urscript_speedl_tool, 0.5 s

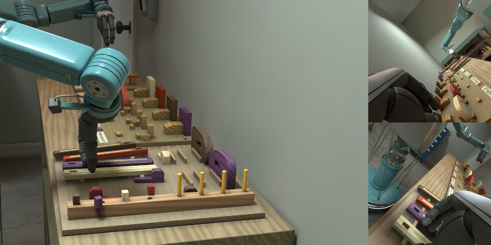R -166 373 975, -1 100 2, -27 -2 96, 30, tips 15 24 124, 24 69 125, 6 69 126. L -249 260 1824, 19 85 -49, -31 53 79, 5, tips 15 -37 124, 21 -56 125, 4 -57 125. Base. Camera 424, 1 28 96, 100 -4 0

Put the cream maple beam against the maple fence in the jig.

speedl(in_tool([-0.001, 0.000, 0.038, 0.00, 0.00, 0.02]), a=5) # right
rq_move(180) # right
set_thumb([0.000, 0.003, 0.000]) # right
set_index([0.000, -0.003, 0.000]) # right
set_middle([0.000, -0.003, -0.001]) # right
speedl(in_tool([0.000, 0.000, 0.000, 0.00, 0.00, 0.00]), a=5) # left
rq_move(241) # left
set_thumb([0.000, 0.000, 0.000]) # left
set_index([0.000, 0.000, 0.000]) # left
set_middle([0.000, 0.000, 0.000]) # left
set_base([0.000, 0.000, 0.000])
